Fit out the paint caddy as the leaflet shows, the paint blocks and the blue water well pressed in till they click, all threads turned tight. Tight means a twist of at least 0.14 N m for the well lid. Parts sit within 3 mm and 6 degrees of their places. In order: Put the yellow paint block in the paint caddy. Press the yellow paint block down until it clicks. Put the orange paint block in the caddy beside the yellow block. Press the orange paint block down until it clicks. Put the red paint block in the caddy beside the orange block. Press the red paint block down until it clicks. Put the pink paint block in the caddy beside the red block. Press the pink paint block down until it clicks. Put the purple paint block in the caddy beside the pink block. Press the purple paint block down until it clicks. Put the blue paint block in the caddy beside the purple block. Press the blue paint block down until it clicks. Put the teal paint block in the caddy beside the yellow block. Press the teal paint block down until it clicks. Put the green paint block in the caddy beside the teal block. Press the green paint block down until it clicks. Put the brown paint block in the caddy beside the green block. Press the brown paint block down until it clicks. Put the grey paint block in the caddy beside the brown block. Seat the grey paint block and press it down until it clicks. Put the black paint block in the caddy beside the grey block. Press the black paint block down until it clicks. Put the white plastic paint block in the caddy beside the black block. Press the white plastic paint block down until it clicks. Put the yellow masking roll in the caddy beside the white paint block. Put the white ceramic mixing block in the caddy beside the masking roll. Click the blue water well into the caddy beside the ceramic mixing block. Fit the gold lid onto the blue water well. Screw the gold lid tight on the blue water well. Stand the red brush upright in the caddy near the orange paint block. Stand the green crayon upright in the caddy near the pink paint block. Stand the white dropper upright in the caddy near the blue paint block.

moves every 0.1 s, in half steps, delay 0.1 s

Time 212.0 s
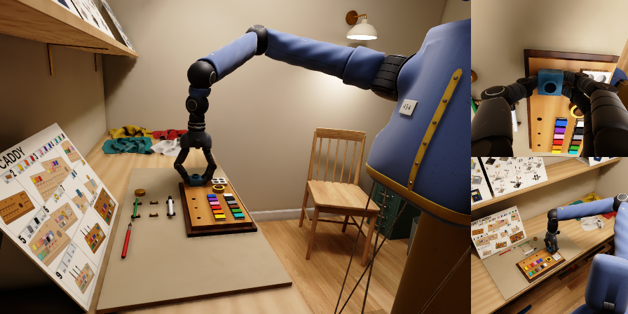C518 R472594479501600499596499527037t500471676i515531677m485531678e523464564

hold
hold
R502494499
R502496499t500521493i500484496m500483496
R502498499t500507498i500494499m500494499
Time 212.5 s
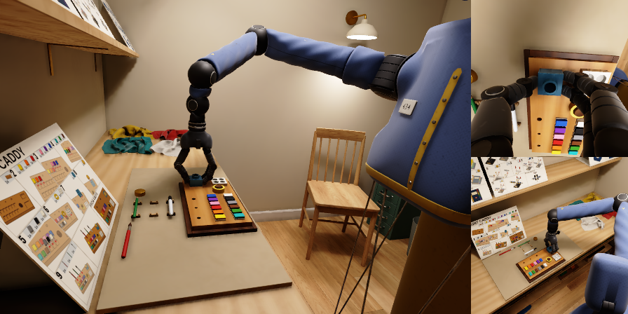C518 R472593479501600500596500527039t500470676i515531678m485531678e523464565

Rt500499500i500501500m500501500
Rt500498500i500502500m500502500
R502498499t500497500i500503500m500503500
Rt500496500i500503500m500503500
Ri500503500m500503500
Rt500497500i500501500
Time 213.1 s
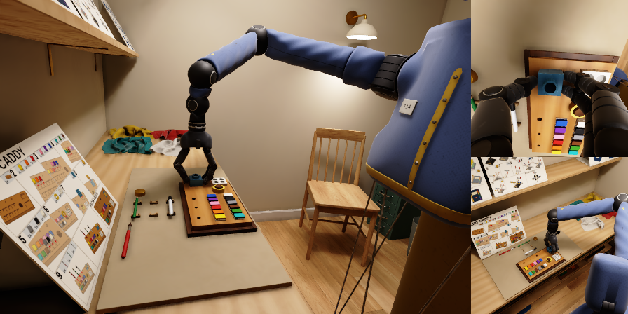C518 R472594480500600500596500527046t500466676i515534678m485534678e523464565

R503494498t500498500i500501500
R503482498t500498500
R498466497t500502500i500497500m500497500
R483442491500498500500t500504500
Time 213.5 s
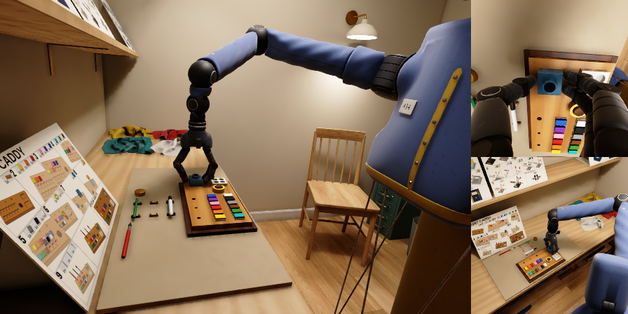C518 R472592480500600500596500527050t500463676i515536678m485536678e524462565

R463426484500496500500t500502500
R432440472500492500500t500505499i500496499m500495499e479468450
R403468462503488501500t500499500i500500501m500499500
R388486455503488501500
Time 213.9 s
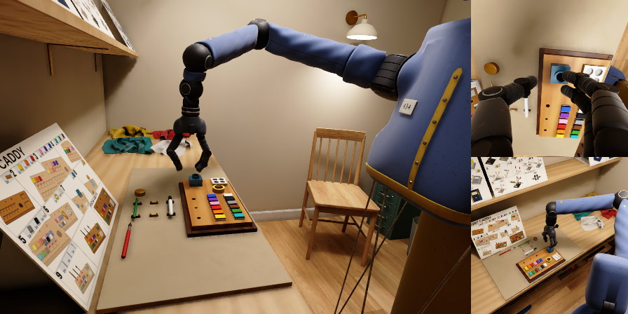C518 R464580476500600499595500530043t500467676i515533678m485533678e522457560

R385496454501488502500t500498501i500501501
R387504458499488503500e454514406
R399516463499488503500m500501500e456522405
R424538471500490504500e464534424
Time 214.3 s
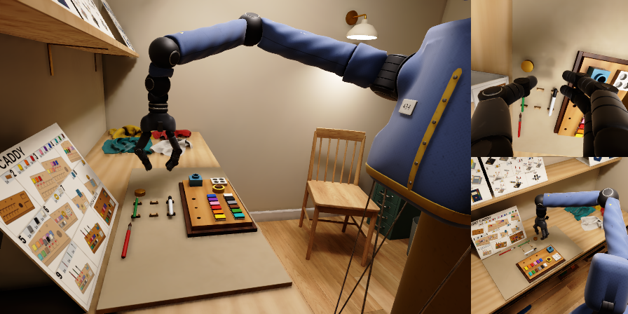C518 R439580468501600500592499538045t500465677i515533678m485532678e512457540

R455558482
R480556493
R495538498
R502518499
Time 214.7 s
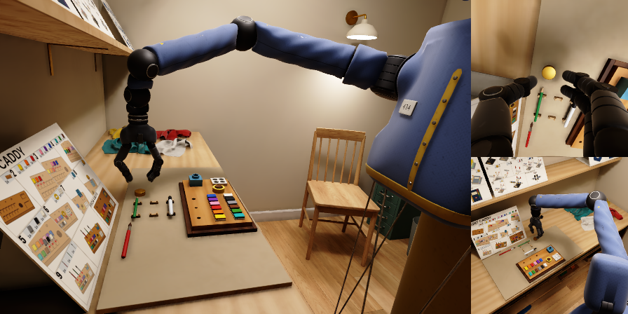C518 R427590463501600500590499543045t500466677i515533678m485533678e507464529

R503504498
hold
R503498498500498500500
hold
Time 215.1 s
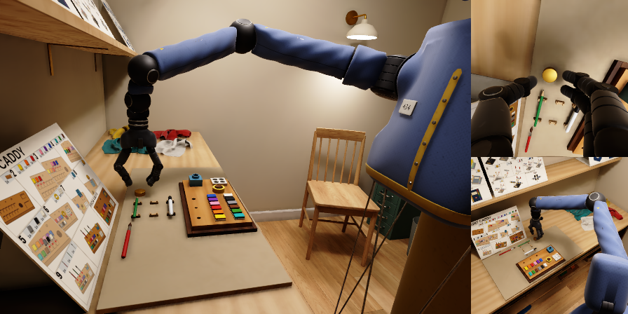C518 R427592463500600500590500543045t500466677i515533678m485533678e506465529

hold
R502504499
R500514500
R499526498
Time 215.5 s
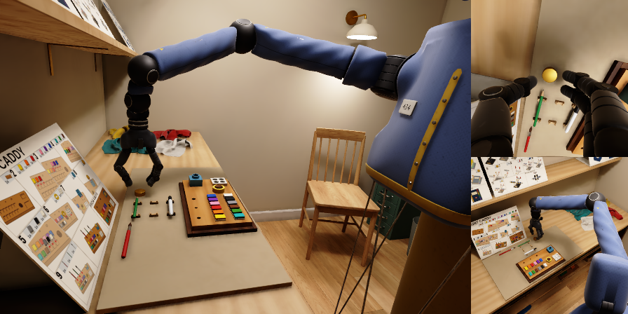C518 R427593463500600500590500543045t500466677i515533678m485533678e506466529

R499532498
R500528500
R502518499
R503508498
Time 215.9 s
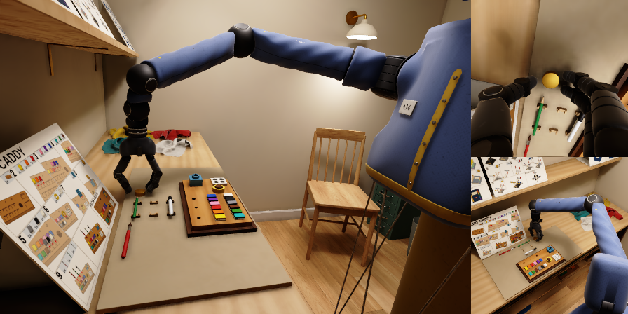C518 R426599463500600500590500543045t500466677i515533678m485533678e505470528

hold
Rt500504500i500495500m500496500
R502498499t500505500i500494500m500495500
Rt500505500m500495500
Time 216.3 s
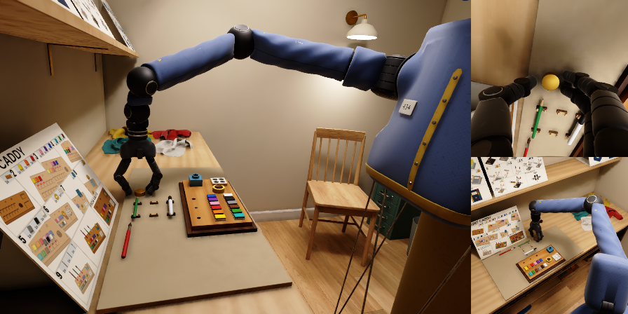C518 R427601463500600500590500543041t500468677i515532678m485531678e505471528

Rt500505500i500494500m500495500
Rt500505500i500494500m500495500
Rt500505500i500494499m500495500
Rt500505500i500493499m500495500
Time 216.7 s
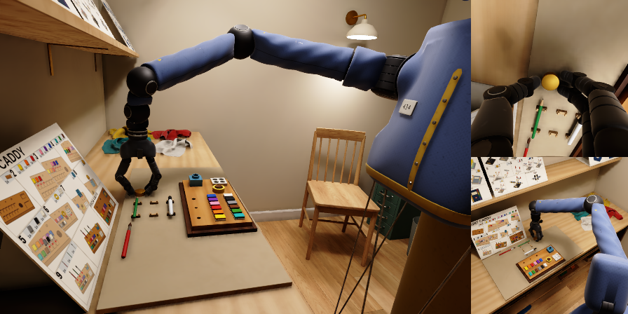C518 R426601463500600500590500543030t500474677i515527679m485525678e505471528

Rt500500499i500494500m500501500
Rt500502499i500499499m500498499
Rt500505499i500498499m500496499
Rt500509498i500496499m500494499
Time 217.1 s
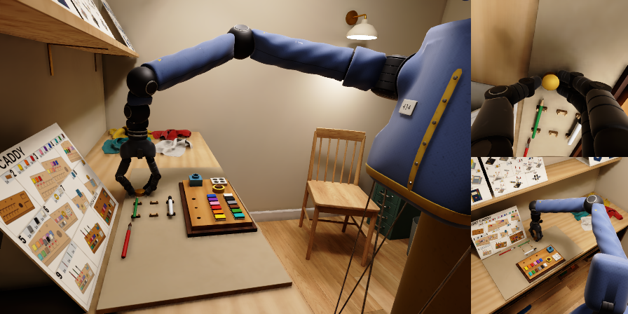C518 R426601463500600500590500543027t500474677i515524678m485525678e505471528

Rt500507498i500496499m500495499
Rt500507498i500495499m500494499
Ri500495498m500494498
hold
Rt500508497
hold
R502496499
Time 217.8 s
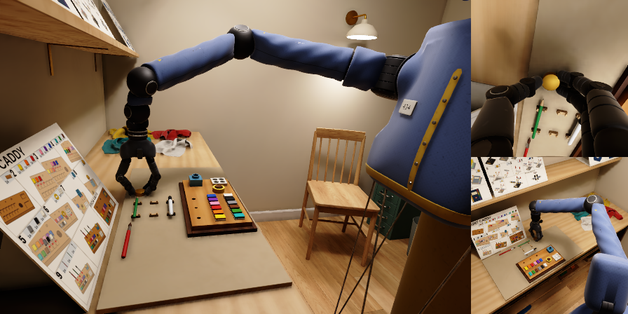C518 R426601463500600500590500543025t500476677i515523678m485524678e505471528

R502484499
R503466498
R509436500500494500500
R515414503500484500500
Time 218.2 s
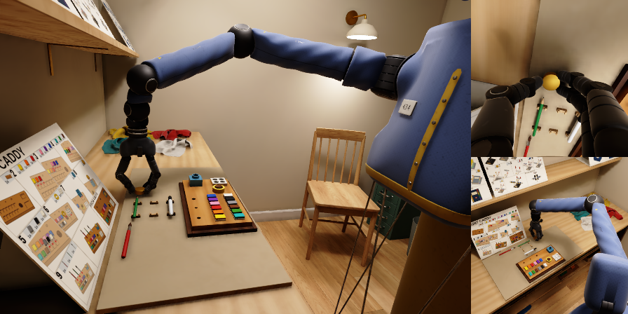C518 R426598463500600500590500543025t500476676i515524678m485524678e505469528

R529408507500466500500e520438519
R545426511502450499500e523436521
R553452516502442499500
R554476518502440499500
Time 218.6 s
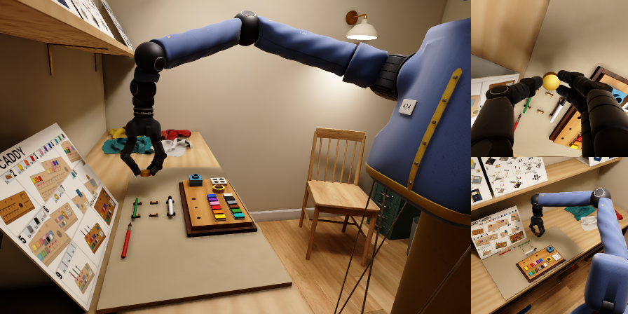C518 R432581465499600500578501563025t500476676i515524678m485524678e510456534

R553492516501440497500e516494537
R553496516501438497500e515508542
R553498516500438500500
R554496515500438500500
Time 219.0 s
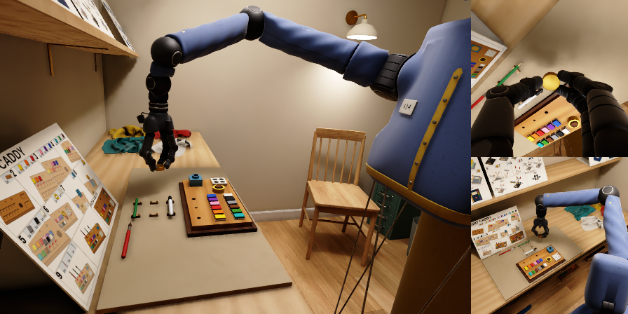C518 R443579469499600500543500590025t500476676i515524678m485524678e515452542

R554494515500438500500
R554496515501438497500e516512541
R554498515501440497500e515518542
R554500518499440498500e518504536
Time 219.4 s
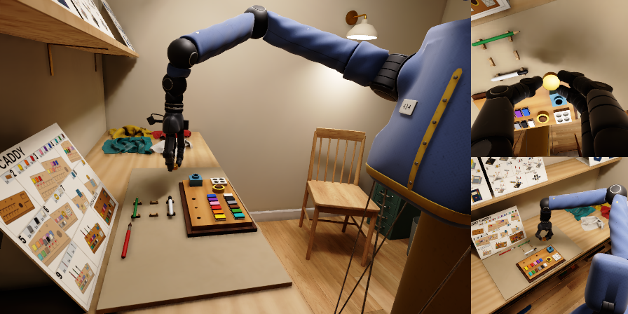C518 R454578473499600500498500600025t500476676i515524678m485524678e519450551

R553498516500438500500
R553498514500438500500
R552504515502442499500
R547512515501448497500
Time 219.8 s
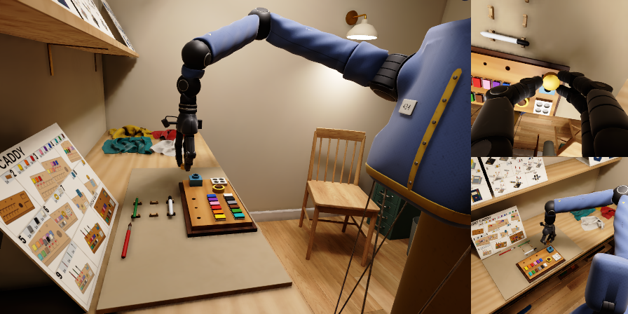C518 R465579476499600499455500589025t500476676i515524678m485524678e524448558

R530520508499464498500
R515524503499484498500
R507516501
R503504498
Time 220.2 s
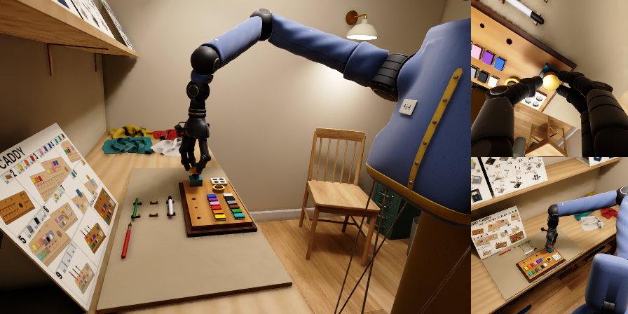C518 R471583479500600499432501574025t500476676i515524678m485524678e525449561

R502498499500500500500
hold
hold
R505500497
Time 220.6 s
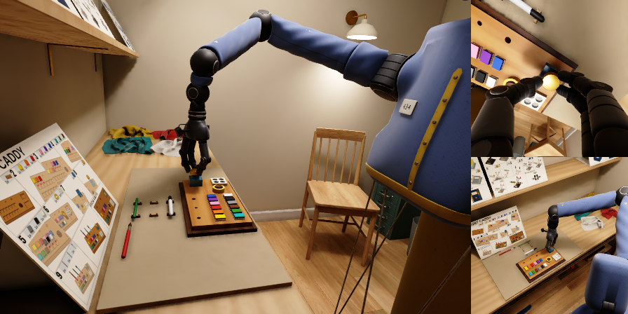C518 R472584479501600499432501573025t500476676i515524678m485524678e525450561

R506502494501500502500
R505504497
R504504500
R503506501
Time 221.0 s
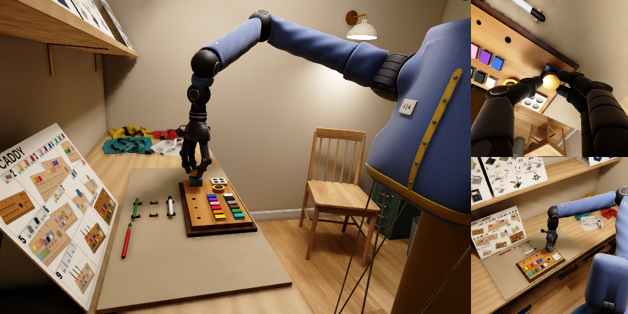C518 R472585479500600500432500573025t500476676i515524678m485524678e525451561

R502506499
hold
hold
R501498497
hold
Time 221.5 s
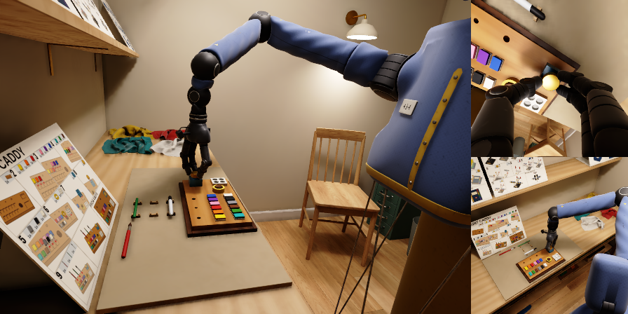C518 R472587479500600500432500573025t500476676i515523677m485524678e525451561

R501498497500504500500t500507498i500496499
R502498499500524500500t500505499i500497500m500495499e499506503
R502498499500550500500m500496499
R502498499500576500500t500504499i500498500
R502500499500592500500m500497499e498524508
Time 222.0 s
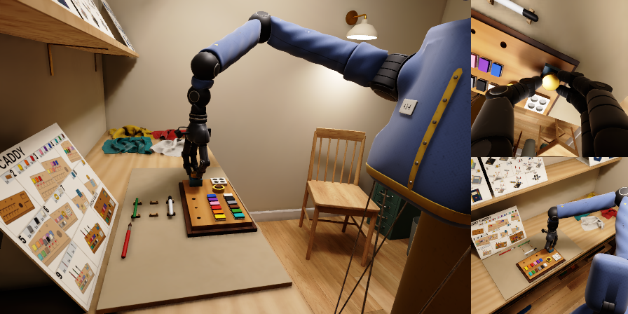C518 R472586479500600500446500584026t500476677i515523678m485524678e525452562

R501500497500600500500t500504499
R501498497500604500500t500503499i500499499
R502498499500602500500e497524506
R502500499501600502500
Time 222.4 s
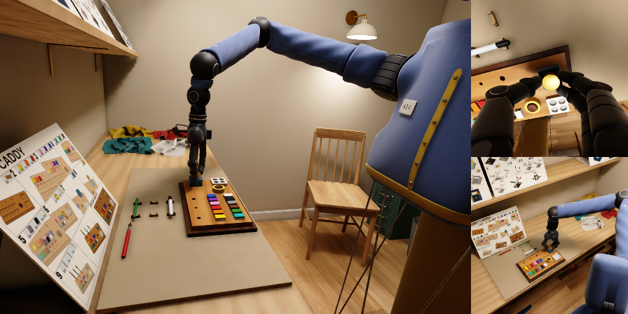C518 R472586479500600500514500599026t500475677i515524678m485524678e524457564

R502498499501602502500
R502498499500602500500i500498500
R500498500500602500500e497524506
R503500501500602500500
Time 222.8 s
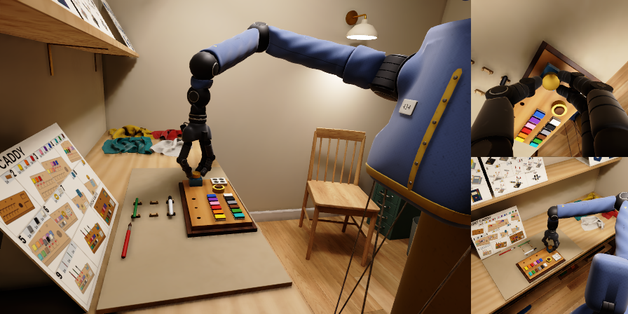C518 R471587479499600500577500563026t500475677i515524678m485524678e524461566

R503498501500602500500e497522504
R503498501500602500500
R502498499500600500500e498522505
R503498501500598500500
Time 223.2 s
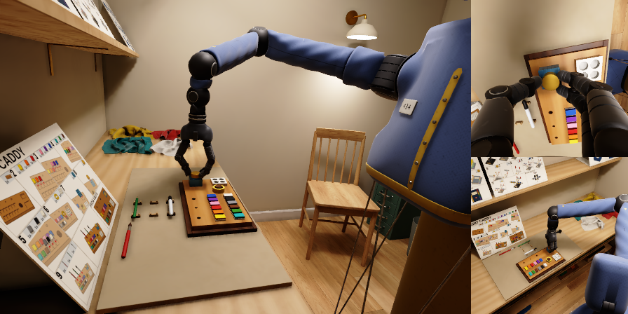C518 R472587479500600500599500485026t500475677i515523678m485524678e524466567

R504498500502598499500e498520505
R503500498502598499500
R503498498500596500500e499518503
R504498500500598500500
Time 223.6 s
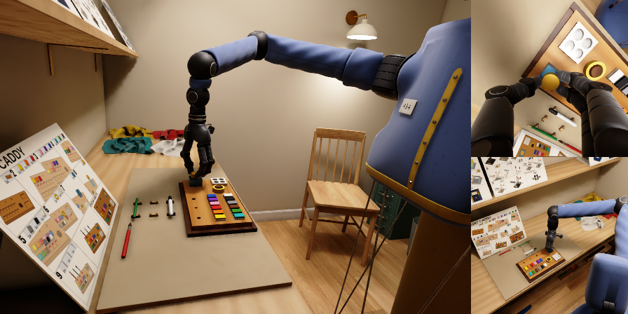C518 R472587480501600501571500429026t500475677i515523678m485524678e524469568

R503498498500596500500
R503498498500598500500e499516503
R503498498501596502500
R503498498501596502500
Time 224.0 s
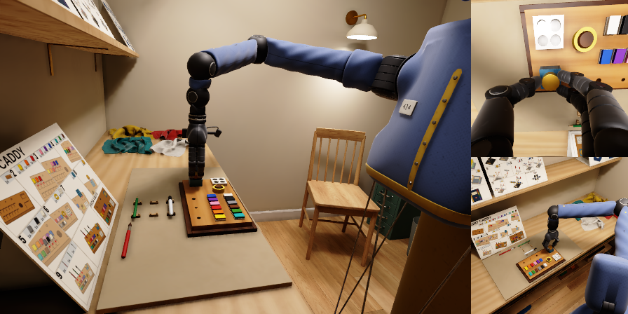C518 R472587480501600500507500400026t500475677i515523678m485524678e524472569

R503498498500596500500
R503498498500598500500e500518504
R503498498500598500500
R503498496500596500500e501518506
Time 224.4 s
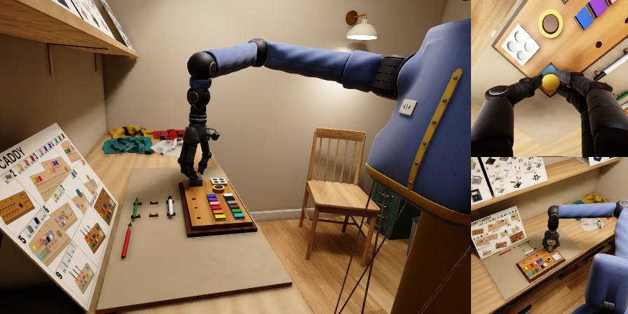C518 R472587480501600500433501426026t500475677i515524678m485524678e524476570

R503498496500594500500e500508500
R503498496500582500500e501480497
R503498496500566500500e500452488
R503498498500536500500
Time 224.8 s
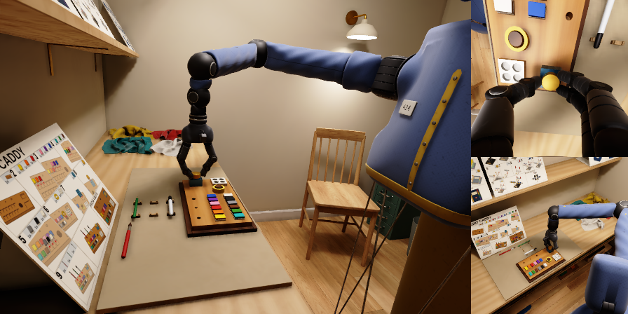C518 R473587479501600500402501480026t500475677i515523678m485524678e524472569

R502498499500512500500
R502498499
hold
Rt500503499i500499500m500499500
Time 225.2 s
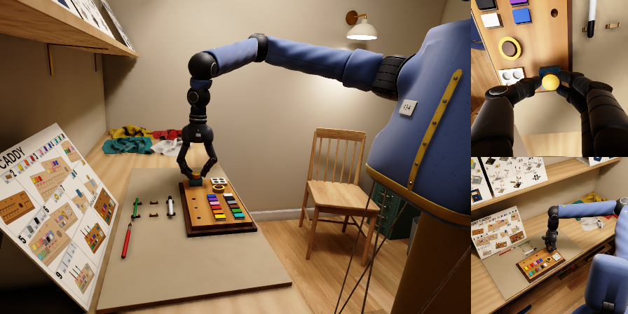C518 R473587479501600499400501491026t500475677i515524678m485524678e524471569

Rt500501500
Rt500499500i500501500m500501500
Rt500498500i500502500m500502500
Rt500497500i500503500m500503500
hold
Rt500498500m500501500
Ri500501500
R502496499501496502500e500494500
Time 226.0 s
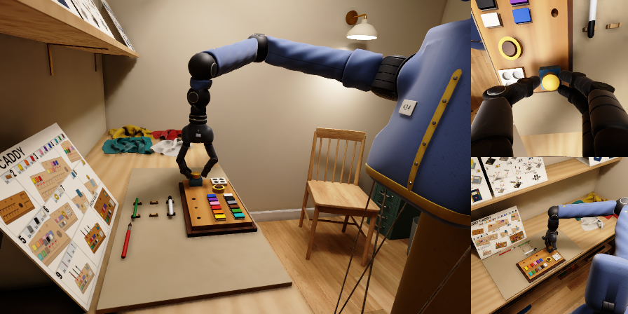C518 R473587479501600499400501491033t500471677i515527678m485527678e524471569

R503496498501476502500e500466491
R503494498500450500500e500460488
R502494499500426500500
R503496501500412500500e501482493
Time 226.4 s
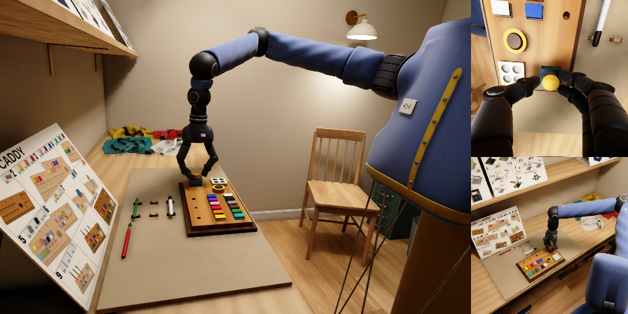C518 R473587479501600500409501459034t500471677i515527678m485527678e524464567

R501496502500406500500
R500496500500404500500e499480489
R501496497500404500500
R502496499500406500500e498502497
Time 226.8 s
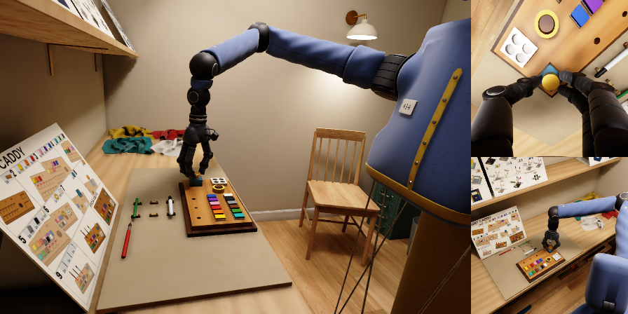C518 R472587480501600500449500414034t500471677i515527678m485527678e524461566

R502496499500410500500
R500498500500408500500
R501496497500402500500e497480486
R501496497500400500500
